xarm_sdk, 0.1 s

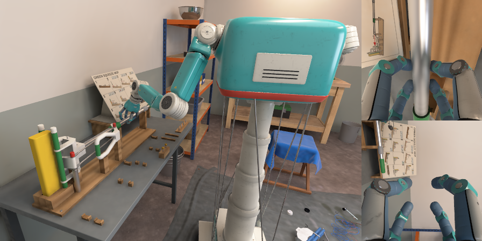R 309 124 434, 3 100 -3, 71 0 70, 42, tips 0 -28 123, 28 0 123, 0 28 123, -28 0 123. L 127 677 145, 10 42 -90, 54 -79 -31, 31, tips 0 21 122, 23 0 122, 0 -23 122, -21 0 122. Base. Camera -920 295 584, 93 7 -37, 9 -99 4
right.set_servo_cartesian([308.8, 124.2, 433.7, 92.0, -45.2, 176.8])
right.set_gripper_position(283)
right.move_thumb(0.0, -27.7, 123.4)
right.move_index(27.6, 0.0, 123.4)
right.move_middle(0.0, 27.6, 122.6)
right.move_ring(-28.1, 0.0, 123.2)
left.set_servo_cartesian([126.5, 677.4, 145.2, -161.3, -17.5, 28.5])
left.set_gripper_position(206)
left.move_thumb(0.0, 21.0, 122.3)
left.move_index(23.0, 0.0, 122.1)
left.move_middle(0.0, -23.0, 122.2)
left.move_ring(-21.1, 0.0, 122.0)
base.move(0.0, 0.0, 0.0)

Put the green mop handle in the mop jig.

right.set_servo_cartesian([308.9, 124.0, 433.8, 92.0, -45.2, 176.9])
right.set_gripper_position(284)
right.move_thumb(0.0, -27.5, 122.7)
right.move_index(27.4, 0.0, 123.4)
right.move_middle(0.0, 27.4, 122.6)
right.move_ring(-28.3, 0.0, 123.3)
left.set_servo_cartesian([121.5, 678.0, 145.4, -159.2, -19.2, 27.9])
left.set_gripper_position(107)
left.move_thumb(0.0, -4.0, 107.1)
left.move_index(-11.9, 0.0, 99.2)
left.move_middle(2.0, 12.0, 100.2)
left.move_ring(12.6, 0.0, 98.2)
base.move(0.0, -0.1, 0.0)
